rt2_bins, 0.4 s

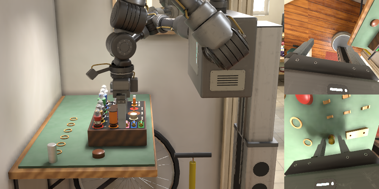R 434 -471 38, 0 0 -100, -100 0 0, 39. L 388 358 273, 0 0 -100, 0 -100 0, 110. Base. Camera 336 1381 644, 0 -96 -29, -100 1 -2

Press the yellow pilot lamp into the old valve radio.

0 127 128 128 128 128 128 254 128 128 128 128 128 128 0 128 128 128
